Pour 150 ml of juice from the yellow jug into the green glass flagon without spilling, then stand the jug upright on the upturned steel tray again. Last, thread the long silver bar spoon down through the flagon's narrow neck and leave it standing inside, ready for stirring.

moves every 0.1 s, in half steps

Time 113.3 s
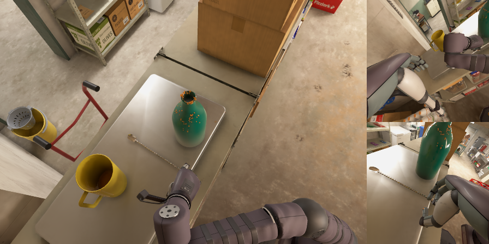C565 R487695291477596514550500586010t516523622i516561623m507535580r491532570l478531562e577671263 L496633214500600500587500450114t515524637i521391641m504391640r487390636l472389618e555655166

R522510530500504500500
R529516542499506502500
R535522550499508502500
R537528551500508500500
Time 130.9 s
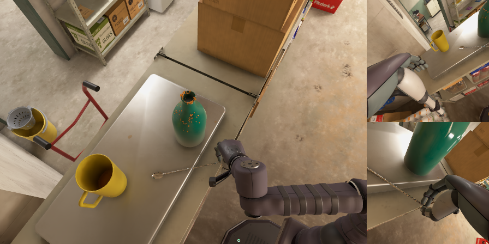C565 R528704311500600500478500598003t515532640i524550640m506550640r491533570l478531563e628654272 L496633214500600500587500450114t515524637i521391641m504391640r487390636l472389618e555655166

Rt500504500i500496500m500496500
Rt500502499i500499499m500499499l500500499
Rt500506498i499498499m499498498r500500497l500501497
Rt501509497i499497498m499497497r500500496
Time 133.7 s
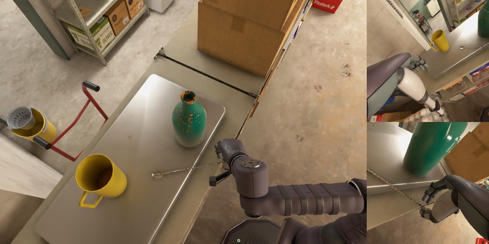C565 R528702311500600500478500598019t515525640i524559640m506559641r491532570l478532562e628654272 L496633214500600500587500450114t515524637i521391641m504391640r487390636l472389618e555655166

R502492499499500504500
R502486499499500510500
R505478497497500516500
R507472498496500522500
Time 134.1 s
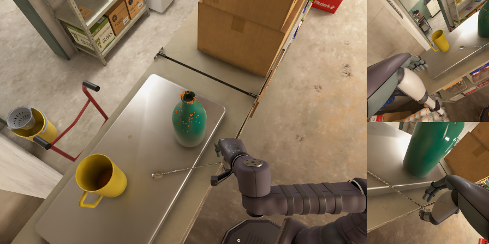C565 R527700311497600499478500598030t515520640i524564640m506565641r491532570l478532562e630654273 L496633214500600500587500450114t515524637i521391641m504391640r487390636l472389618e555655166

R509472498494500527500
R508476500493500529500
R508480500493500529500
R508484500494500525500
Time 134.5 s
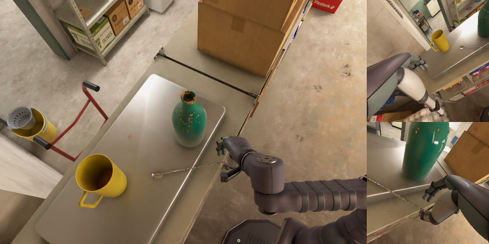C565 R528697311484599497478500598030t515520640i524564640m506565641r491532570l478532562e637655275 L496633214500600500587500450114t515524637i521391641m504391640r487390636l472389618e555655166

R506488500496500520500
R506492500496500513500
R504494499
R502496499499500504500
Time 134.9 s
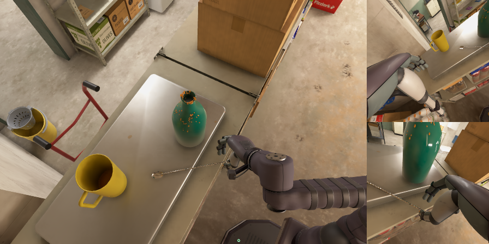C565 R528695311474596494478500598030t515520640i524564640m506565641r491532570l478532562e642656277 L496633214500600500587500450114t515524637i521391641m504391640r487390636l472389618e555655166

hold
hold
hold
Rt500499500i500502501
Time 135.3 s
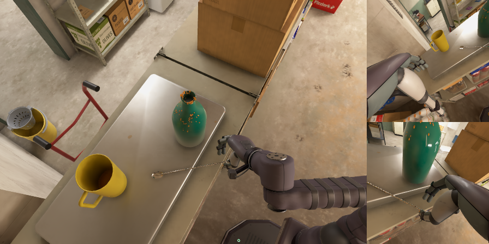C565 R528695311473596494478500598030t515520640i524564640m506565641r491532570l478532562e642656277 L496633214500600500587500450114t515524637i521391641m504391640r487390636l472389618e555655166

Rt500492502i500511503m499492495
Rt500477502i497526503m499480478
Rt500469500i496536500m500472457
Rt500469497i494532498m501481450
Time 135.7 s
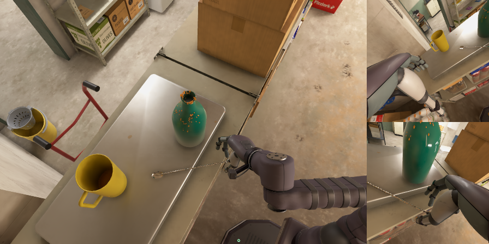C565 R528695311473596494478500598048t515503642i522584644m506548624r491532570l478532562e642656277 L496633214500600500587500450114t515524637i521391641m504391640r487390636l472389618e555655166

Rt500478496i494518497
Rm501498489
Rm500500496
hold
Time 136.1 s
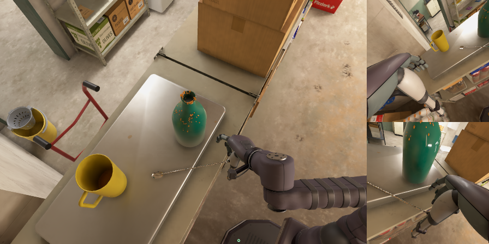C565 R528695311473596494478500598081t515476638i515609641m507534582r491532570l478532562e642656277 L496633214500600500587500450114t515524637i521391641m504391640r487390636l472389618e555655166

Rt500508502i500491500
Rt500518502i500488500
Ri500488500
Rt500512500i500488500
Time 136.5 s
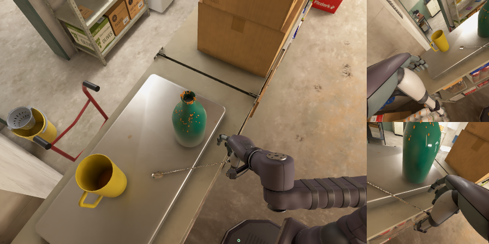C565 R528695311473596494478500598062t515489640i515599641m507535580r491532570l478532562e642656277 L496633214500600500587500450114t515524637i521391641m504391640r487390636l472389618e555655166

Rt500509497i500488500
Rt500511490i500488495
Rt500511485i500488487
Rt500509486i500488483
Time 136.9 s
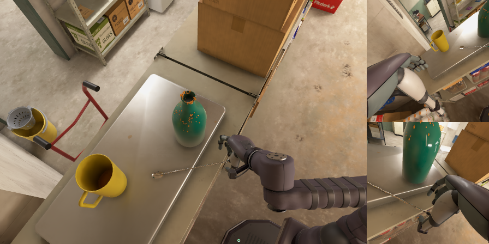C565 R528695311473596494478500598039t515504633i515582637m507535580r491532570l478532562e642656277 L496633214500600500587500450114t515524637i521391641m504391640r487390636l472389618e555655166

Rt500513492i500490488
Rt500512496i500489495
Rt500510499i500489500
Rt500500499i500498499m500500499r500500499
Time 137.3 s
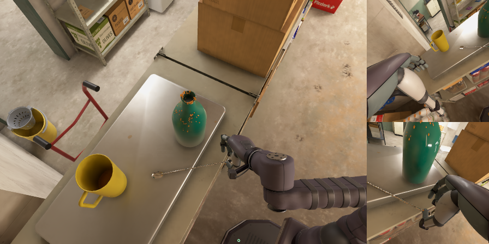C565 R528695311473596494478500598014t515520621i515565623m507535580r491532570l478532562e642656277 L496633214500600500587500450114t515524637i521391641m504391640r487390636l472389618e555655166

Rt500496500i500498500m500501500r500500499
Rt500501500
Rt500503500i501492498m500500498r500500498l500500498
Rt501504500i501496500m500499500r500500501l500499500
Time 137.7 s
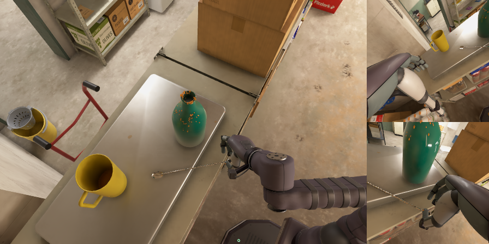C565 R528695311473596494478500598013t515520621i516561622m507535579r491532569l478532562e642656277 L496633214500600500587500450114t515524637i521391641m504391640r487390636l472389618e555655166

Rt500501500i500499500m500500501r500500501l500500501
Rt501507499i501495498m500500499r500501499l500500499
Rt500501500i500499500m500501500r500500501l500501500
Rt500504499i501494498m500500498r500500499l500500499
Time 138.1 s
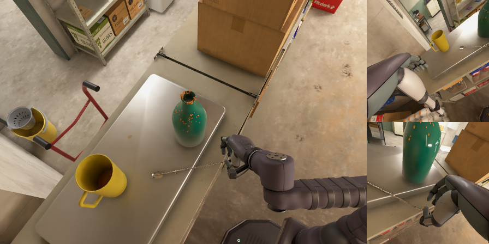C565 R528695311473596494478500598006t516525621i517557621m507535578r491533569l478532561e642656277 L496633214500600500587500450114t515524637i521391641m504391640r487390636l472389618e555655166

R502502499t500499501i499503502m500500502r500500501l500500501
R505510497
R505518497500502500500r500500501
R507526498
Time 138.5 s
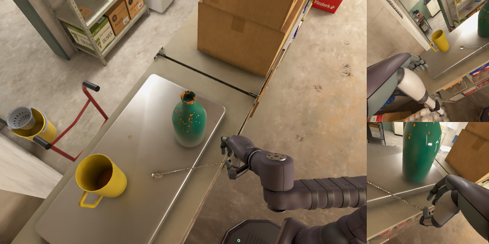C565 R528696311473596494478500598007t516525622i516560623m507535580r491532570l478532562e642657277 L496633214500600500587500450114t515524637i521391641m504391640r487390636l472389618e555655166

R505530497500504500500
R505532497
R505530497
R505526497
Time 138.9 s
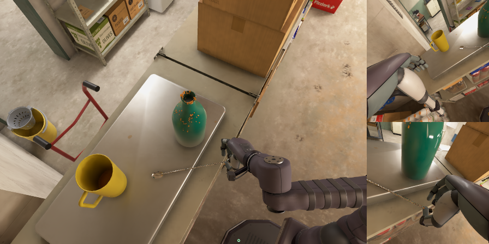C565 R528701311473596494480500598008t516525622i516560623m507535580r491532570l478532562e643657277 L496633214500600500587500450114t515524637i521391641m504391640r487390636l472389618e555655166

R504522499500502500500
R504518499
R502516499
R503516497
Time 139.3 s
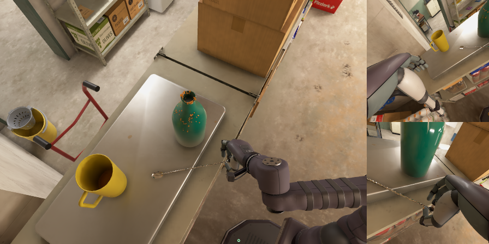C565 R528704311473596495481500598008t516525622i516560623m507535580r491532570l478532562e643657277 L496633214500600500587500450114t515524637i521391641m504391640r487390636l472389618e555655166

R503516497
R502514499
R502512499
hold
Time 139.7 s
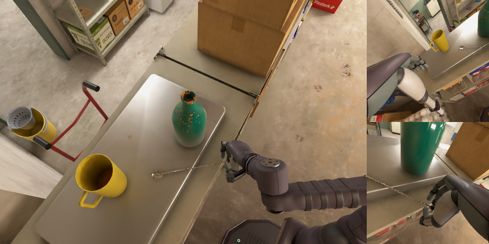C565 R528707311473596494481500598008t516525622i516560623m507535580r491532570l478532562e643657277 L496633214500600500587500450114t515524637i521391641m504391640r487390636l472389618e555655166

hold
hold
hold
Rt500504500i500496500
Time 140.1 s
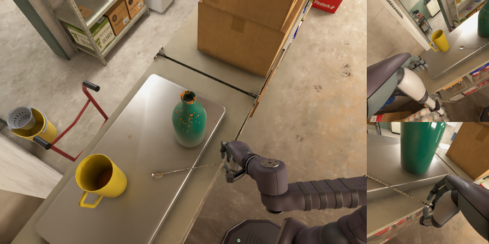C565 R529708311473596495481500598008t516525622i516560623m507535580r491532570l478532562e643657277 L496633214500600500587500450114t515524637i521391641m504391640r487390636l472389618e555655166

Rt501505500i501495500
Ri501495500
Ri501494500
Rt500501500i500494500
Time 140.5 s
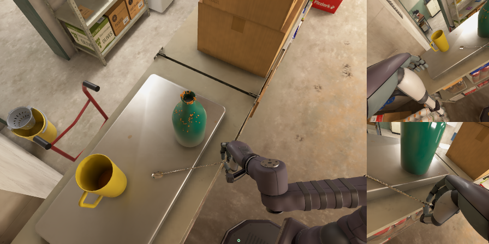C565 R528708311473596495481500598000t517530622i517554623m507535580r491532570l478532562e643657277 L496633214500600500587500450114t515524637i521391641m504391640r487390636l472389618e555655166

Rt500501500i500494500
Rt500502500i501494500
Rt500503500i501495499
Rt500504500
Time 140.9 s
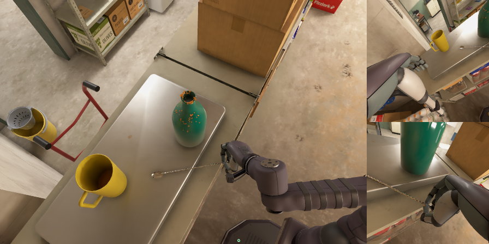C565 R528708311473596495481500598000t517531622i518547624m507535580r491532570l478532562e643657277 L496633214500600500587500450114t515524637i521391641m504391640r487390636l472389618e555655166

Rt500500499
Rt500501498i500496497m500500497r500500498l500500498
Rt500502498m500500496r500500496l500500497
Rt501504499i501495498m500500496
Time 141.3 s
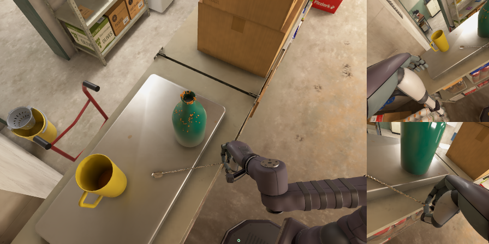C565 R528708311473596495481500598000t517531621i518546623m507535577r491532568l478532560e643657277 L496633214500600500587500450114t515524637i521391641m504391640r487390636l472389618e555655166

Rm500500496r500500496l500501497
Ri501496498m500500496r500501496l500501497
Rm500500496l500501497
Rt500504498m500500496r500501497l500501497
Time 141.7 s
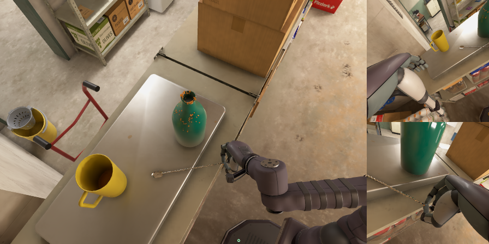C565 R529708311473596495481500598000t517531622i518546623m507535573r491533563l478533557e643657277 L496633214500600500587500450114t515524637i521391641m504391640r487390636l472389618e555655166

hold
Rt500506497i501494496m500501498r500501498l500501498
Rt501510496i502490494m500502498r500501499
Rt501511496r500501499
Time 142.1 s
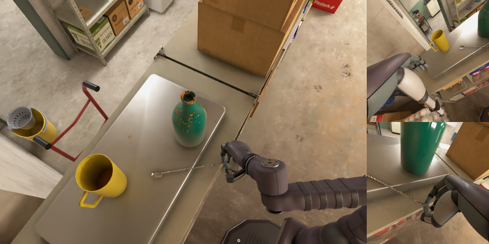C565 R528708311473596495481500598000t517531621i518546623m507536569r491534561l478534554e643657277 L496633214500600500587500450114t515524637i521391641m504391640r487390636l472389618e555655166

Rt501512495i502489493r500501499
Rt501513495i502488492m500500499r500501498l500501499
Ri502487492
hold
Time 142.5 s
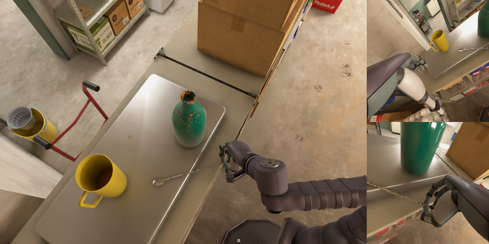C565 R528708311473596495481500598000t517532622i519546624m507537567r491536559l478535553e643657277 L496633214500600500587500450114t515524637i521391641m504391640r487390636l472389618e555655166

Rt501513494i501487491m500501499r500501499l499500499
hold
hold
hold
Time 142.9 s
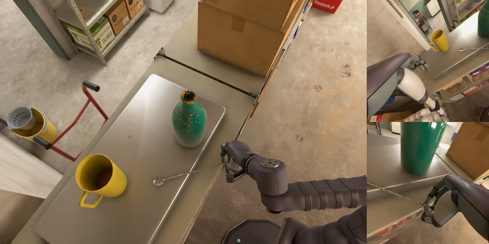C565 R528708311473596495481500598000t516532622i518546624m507538566r491537558l477535552e643657277 L496633214500600500587500450114t515524637i521391641m504391640r487390636l472389618e555655166

hold
hold
hold
hold
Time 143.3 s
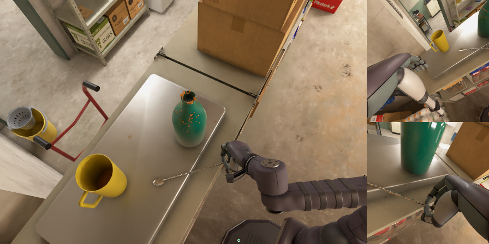C565 R528708311473596495481500598000t516532622i518546624m507538566r491537558l477535552e643657277 L496633214500600500587500450114t515524637i521391641m504391640r487390636l472389618e555655166

R501492498502500499500
R501484498507500496500
R499472496513500491500
R499460496516500488500
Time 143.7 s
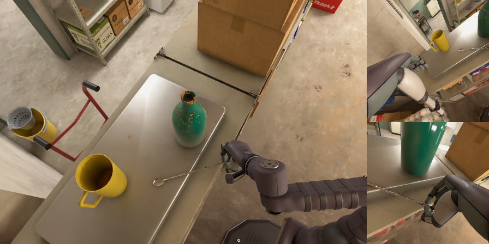C565 R528706311475597497481498598000t516532622i518546624m507538566r491537558l477535552e643657277 L496633214500600500587500450114t515524637i521391641m504391640r487390636l472389618e555655166

R497448495522498484500
R495436494527498481500
R493428494532496476500
R490422493537496476500
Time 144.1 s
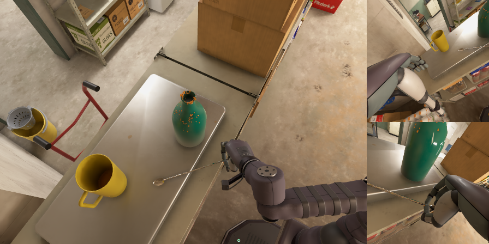C565 R528698311484598509479488597000t516532622i518546624m507538566r491537558l477535552e638655275 L496633214500600500587500450114t515524637i521391641m504391640r487390636l472389618e555655166

R486418492541494475500
R483418488543492475500
R481420488544490473500
R478422489544488473500
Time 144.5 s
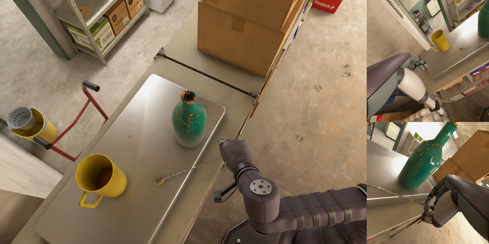C565 R526685311496595530473471592000t516532622i518546624m507538566r491537558l477535552e630654272 L496633214500600500587500450114t515524637i521391641m504391640r487390636l472389618e555655166

R474424488543486475500
R472426488543486475500
R469430486542484477500
R466432488542482477500
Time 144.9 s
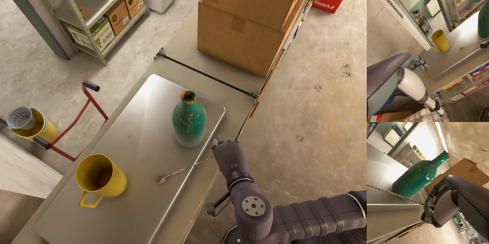C565 R522674311506586550461456581000t516532622i518546624m507538566r491537558l477535552e623654269 L496633214500600500587500450114t515524637i521391641m504391640r487390636l472389618e555655166

R464436487542480477500
R464440487540478477500
R462442487540476477500e480498482
R460444488539474476500
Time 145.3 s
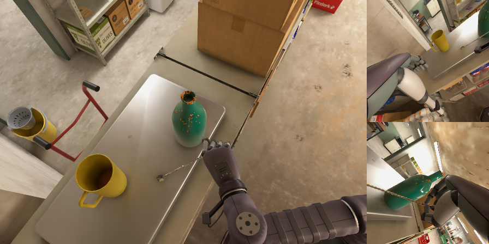C565 R517665310509575566449447567000t516532622i518546624m507538566r491537558l477535552e619654266 L496633214500600500587500450114t515524637i521391641m504391640r487390636l472389618e555655166

R458446487539472476500
R456448487537472476500
R456452487534470477500
R454454486534470477500
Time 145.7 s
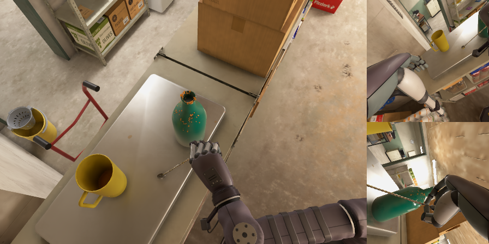C565 R509655309507557582431443545000t516532622i518546624m507538566r491537558l477535552e617654264 L496633214500600500587500450114t515524637i521391641m504391640r487390636l472389618e555655166

R454456486532468476500
R454456486532466476500t504513494m500500499l500501500
R452456486530464476500
R452456487528464475500
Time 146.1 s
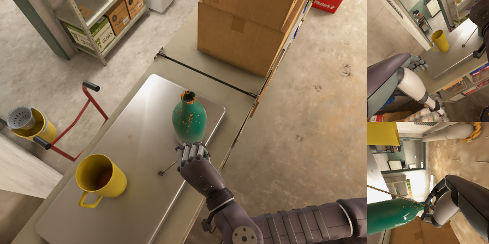C565 R501648307498542591418447523000t516532622i518546624m507538566r491537558l477536552e616654264 L496633214500600500587500450114t515524637i521391641m504391640r487390636l472389618e555655166

R450454487526464475500
R450454487525462474500
R450454487523462473500
R451450489522460475500
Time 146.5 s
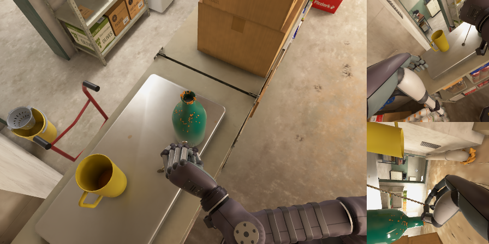C565 R493641306488532594410456503000t517532621i518546624m507538565r491537558l477536552e615654265 L496633214500600500587500450114t515524637i521391641m504391640r487390636l472389618e555655166

R459438492521460477500
R470422495523462480500
R496402505523468486500
R521388515521476494500
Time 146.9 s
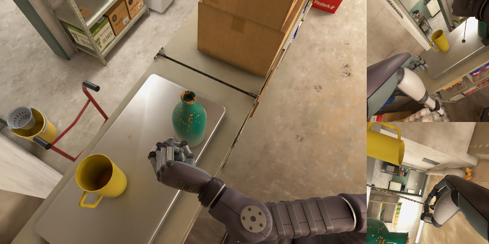C565 R486630305471523593407470478000t517532621i518546624m507538565r491537558l477536552e614654265 L496633214500600500587500450114t515524637i521391641m504391640r487390636l472389618e555655166

R542378521519482499500
R553374524517486505500
R559372526517490507500
R561374527517490507500
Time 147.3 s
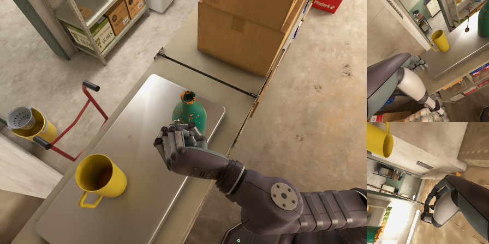C565 R492611308463514592410472467000t517532621i518546624m507538565r491537558l477536552e617654267 L496633214500600500587500450114t515524637i521391641m504391640r487390636l472389618e555655166

R561374527517490507500
R561376527517490507500
R561380527517492507500
R561388527515492507500
